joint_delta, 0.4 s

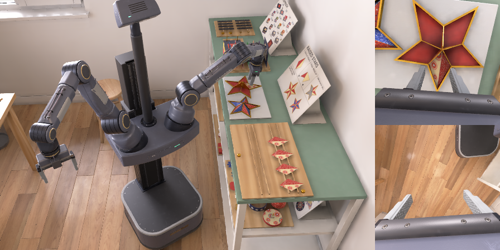R joints 41 -2 -1 86 -15 82 -42, 283 -514 293, 0 0 -100, 0 100 0, 110. L joints 75 39 -44 66 28 70 -54, -34 710 62, -8 -13 -99, -87 49 0, 52. Torso joints 536. Base. Camera 1306 -501 1355, -64 36 -68, 51 86 -3

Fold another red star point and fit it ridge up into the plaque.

R500500500500500501500500 L305363460682463390581530 B500500500
